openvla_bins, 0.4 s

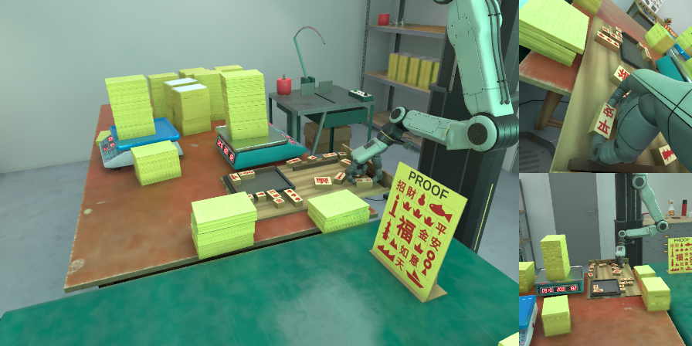R 383 33 1338, 4 90 44, -100 5 0, 34, tips 21 20 138, 20 92 138, 8 52 83, -13 48 74. Base. Camera 1439, -4 -90 -44

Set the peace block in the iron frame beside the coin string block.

128 122 125 128 128 128 42 128 128 128 128 128 128 128 128 124 128 129 125 128 128 128
